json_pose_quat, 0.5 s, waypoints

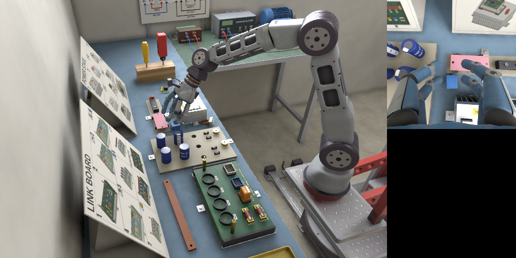R 856 -316 55, 57 5 -82, 8 -100 -1, 37, tips 18 -27 147, 18 27 147, -18 27 147, -18 -27 147. Base. Camera 1037 592 715, -23 -75 -62, -96 29 0
{"arm": {"position": [0.856, -0.316, 0.055], "rotation": [0.015, -0.954, -0.035, -0.299], "gripper": 0.037, "thumb": [0.018, -0.027, 0.147], "index": [0.018, 0.027, 0.147], "middle": [-0.018, 0.027, 0.147], "ring": [-0.018, -0.027, 0.147]}, "base": [0.000, 0.000, 0.000]}

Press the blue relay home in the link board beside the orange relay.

{"arm": {"position": [0.857, -0.315, 0.015], "rotation": [0.013, -0.954, -0.034, -0.299], "index": [0.018, 0.028, 0.147]}}
